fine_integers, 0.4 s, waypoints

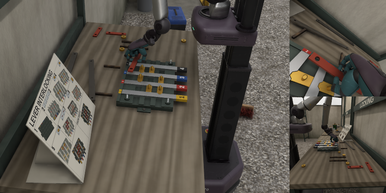R 434 62 68, 1 0 -100, 98 -19 1, 10, tips 18 29 107, 18 64 108, 6 45 63, -10 42 56, -22 41 51. Base. Camera 414 1509 951, -2 -80 -60, -100 -1 5
43355,6212,6844,24232,19944,121,1012,1807,2905,10663,1781,6362,10799,633,4471,6318,-1048,4215,5620,-2192,4136,5113,0,0,0

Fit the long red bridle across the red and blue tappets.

36089,14607,6561,23223,21128,74,0,1852,3860,10206,1985,5265,10226,635,4480,6320,-1069,4240,5589,-2152,4133,5111,35,-61,23
